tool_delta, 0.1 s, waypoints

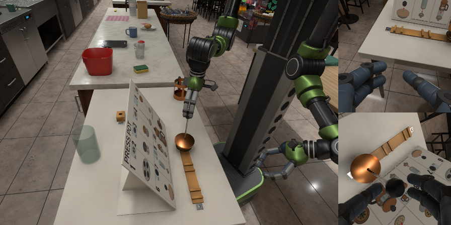R 99 446 568, -16 82 -55, -24 -57 -78, 37, tips 0 -27 145, 12 27 146, -12 26 146. L 362 550 399, -79 57 -21, -26 0 97, 24, tips 0 21 146, 12 -20 147, -12 -20 146. Base. Camera 642, 3 62 79, 100 -5 0

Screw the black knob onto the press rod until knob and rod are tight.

R497501501500551427501t500499500i500500500m500501500 L500500500500501500501t500500500i500500500m500500500 B500500500
